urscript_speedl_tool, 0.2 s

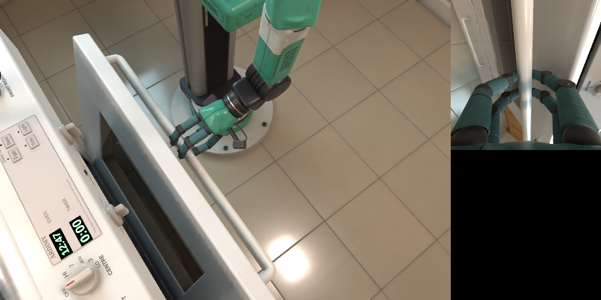R -84 708 296, -74 53 -41, -43 -84 -31, 10, tips 19 -14 145, 18 13 145, -18 14 145, -18 -16 145. Camera 1405, 2 92 38, 100 -2 0

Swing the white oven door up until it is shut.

speedl(in_tool([0.009, 0.193, 0.127, 0.43, 0.01, -0.01]), a=5)
rq_move(255)
set_thumb([0.000, 0.000, 0.000])
set_index([0.000, 0.000, 0.000])
set_middle([0.000, 0.000, 0.000])
set_ring([0.000, 0.000, 0.000])
